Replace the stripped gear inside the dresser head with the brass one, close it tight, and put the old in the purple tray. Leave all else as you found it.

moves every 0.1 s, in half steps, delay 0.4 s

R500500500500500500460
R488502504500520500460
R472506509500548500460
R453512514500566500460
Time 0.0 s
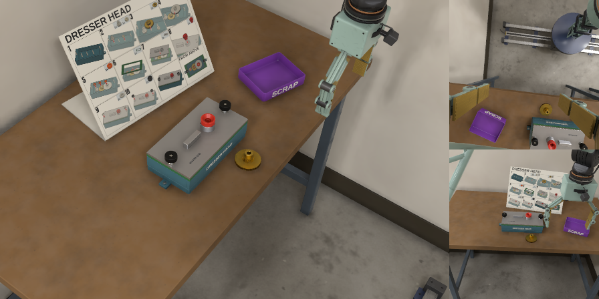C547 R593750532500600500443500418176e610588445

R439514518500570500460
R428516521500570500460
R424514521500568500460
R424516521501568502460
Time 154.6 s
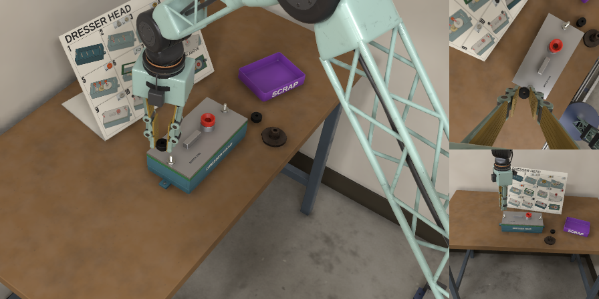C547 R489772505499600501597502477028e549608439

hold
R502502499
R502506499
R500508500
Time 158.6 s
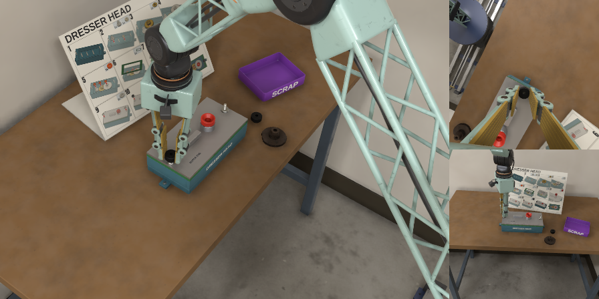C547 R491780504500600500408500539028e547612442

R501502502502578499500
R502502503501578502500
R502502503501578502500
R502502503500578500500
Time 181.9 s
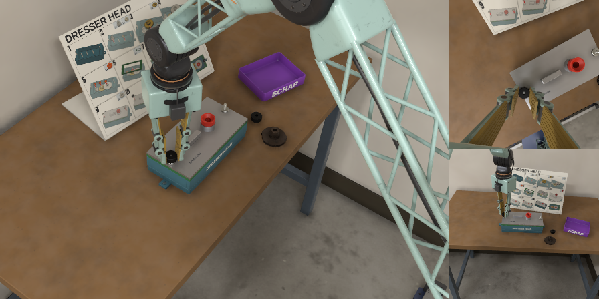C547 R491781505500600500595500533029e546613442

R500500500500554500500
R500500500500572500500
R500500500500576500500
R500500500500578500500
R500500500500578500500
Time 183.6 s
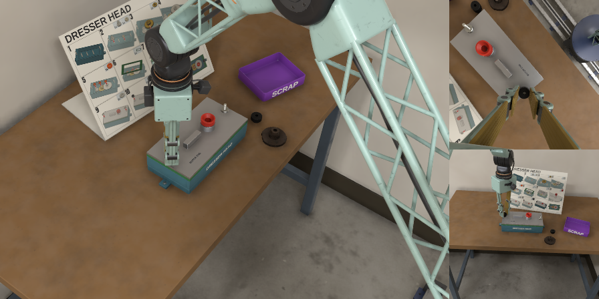C547 R491781505500600500497500400028e546613442

R498500501500578500500
R498500501500578500500
R498500501500576500500
R498500501500576500500
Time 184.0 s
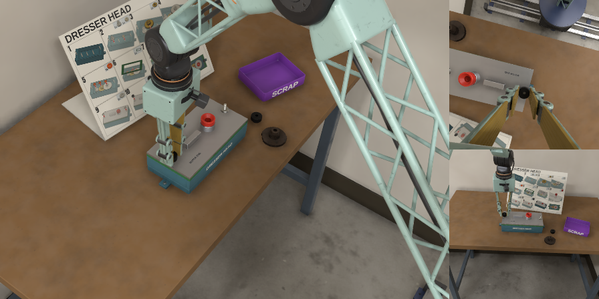C547 R491781505500600500441500419028e546613442

R498500501500578500500
R498500501500578500500
R498500501500576500500
R498500501500576500500
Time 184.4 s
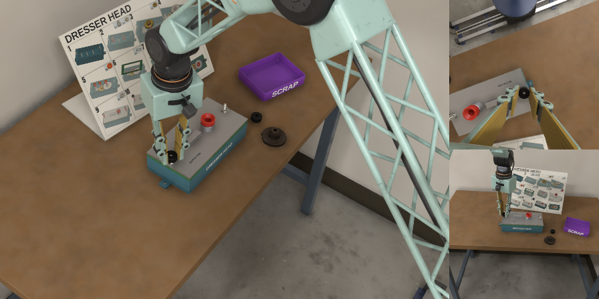C547 R491781504500600500405500467028e546613442

R500500500502576499500
R500500500502578499500
R500500500500578500500
R501500502501576502500
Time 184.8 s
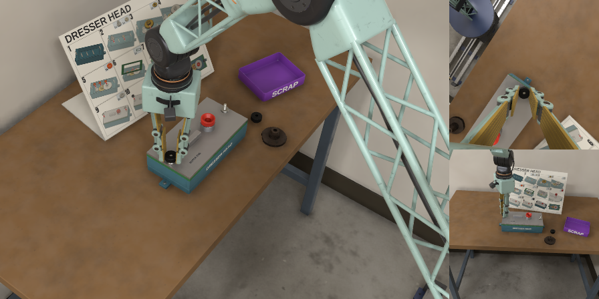C547 R491781504500600500404500527028e546613442

R501500502501576502500
R500500500501578502500
R500500500501578502500
R500500500501578502500
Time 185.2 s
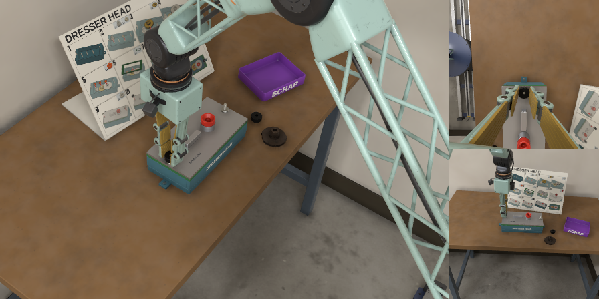C547 R491781504500600500436500577028e546613442

R501500502501576502500
R501500502501576502500
R500500500501566502511
R500500500500538500500
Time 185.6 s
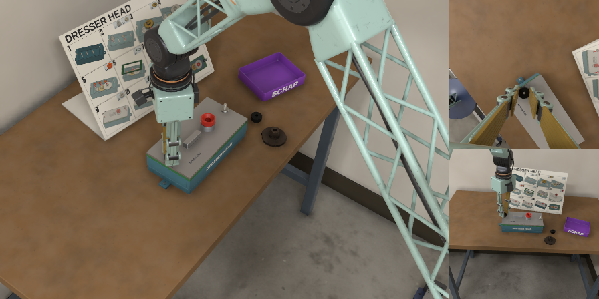C547 R491781505500600500491500600028e546613442

hold
hold
R500500500501490502500
R500500500501460502500
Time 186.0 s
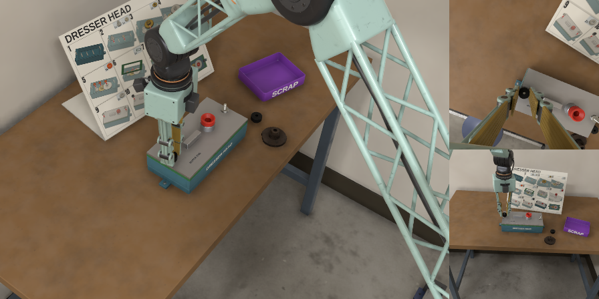C547 R491781505500600500542500591030e546613443

R500500500500432500500
R500500500500422500500
R500500500500422500500
R500500500500424500500
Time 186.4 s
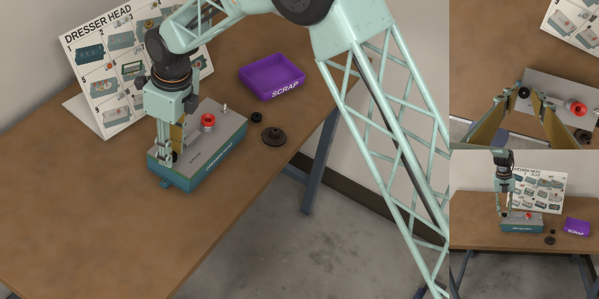C547 R491781505500600500537500593040e546613442

R500500500500424500500
R500500500500422500500
R500500500502422499500
R500500500502424499500
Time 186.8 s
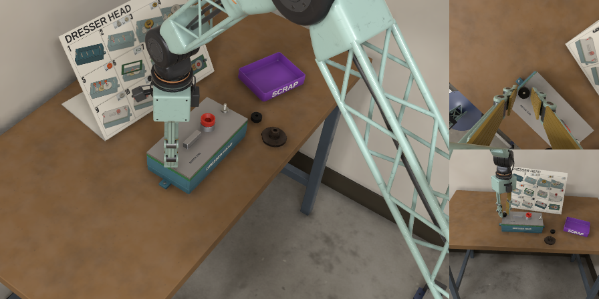C547 R491781505500600500479500598040e546613442

R500500500500424500500
R500500500500422500500
R500500500500422500500
R500500500499424498500
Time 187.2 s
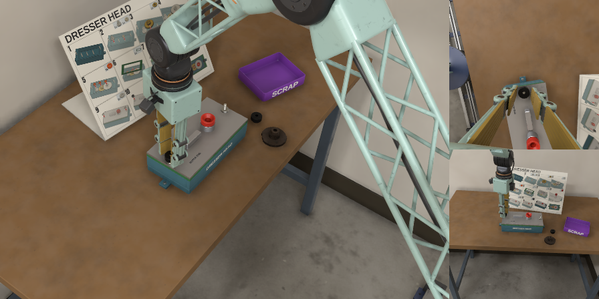C547 R491781505500600501427500568040e546613442

R500500500499424498500
R500502500500424500500
R500500500500424500500
R500498500500422500500
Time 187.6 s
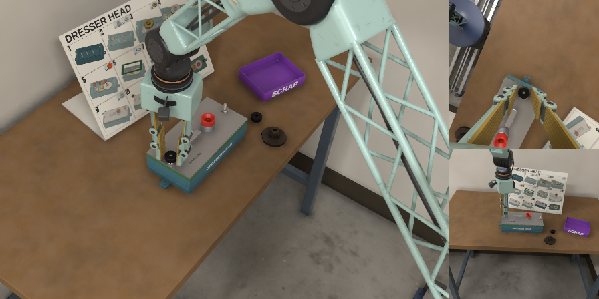C547 R491781505500600500401500515040e546613442

R500500500500422500500
R500500500500424500500
R500500500500424500500
R500500500500424500500
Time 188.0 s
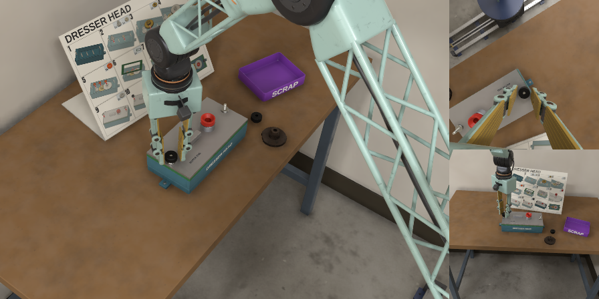C547 R491781505500600500410500456040e546613442

R500500500500424500500
R500502500500422500500
R500500500500422500500
R500498500500424500500
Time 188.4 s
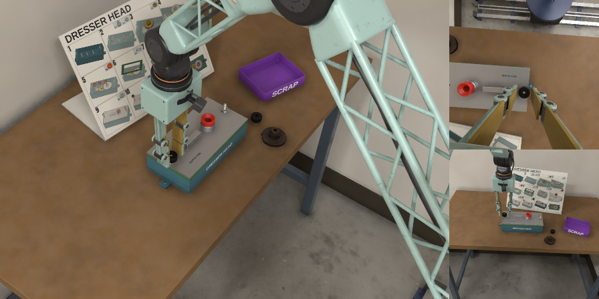C547 R491781505500600500451500413040e546613442

R500500500500424500500
R500500500500424500500
R500500500500422500500
R500500500500422500500
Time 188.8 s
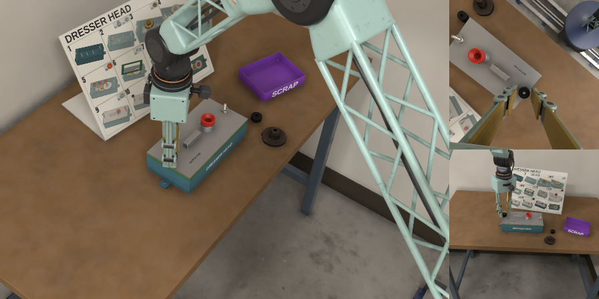C547 R491781505500600500509500400040e546613442

R500500500500424500500
R500500500500424500500
R500500500500422500500
R500500500500424500500
